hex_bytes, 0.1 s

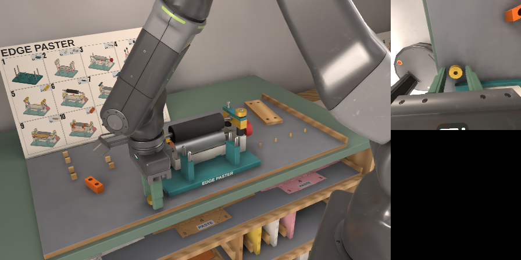R -105 470 582, 0 100 0, -47 0 88, 39. Base. Camera 1319, -2 48 88, 100 4 0

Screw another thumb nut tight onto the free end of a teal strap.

806805803800800800FF6800800800
